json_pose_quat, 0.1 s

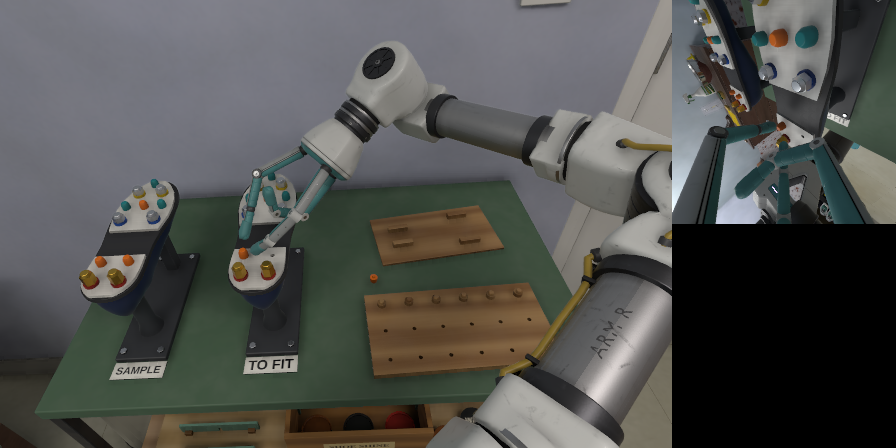R 508 -46 182, -42 69 -59, -55 -71 -43, 44, tips 0 -20 200, -38 -22 122, -18 10 199. Base. Camera 87 -177 590, 74 3 -67, -2 -100 -6
{"arm": {"position": [0.508, -0.046, 0.182], "rotation": [0.322, -0.870, 0.200, 0.315], "gripper": 0.044, "thumb": [0.000, -0.020, 0.200], "index": [-0.038, -0.022, 0.122], "middle": [-0.018, 0.010, 0.199]}, "base": [0.000, 0.000, 0.000]}

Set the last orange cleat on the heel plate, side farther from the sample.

{"arm": {"position": [0.518, -0.072, 0.184], "rotation": [0.299, -0.910, 0.171, 0.229], "middle": [-0.018, 0.009, 0.200]}}
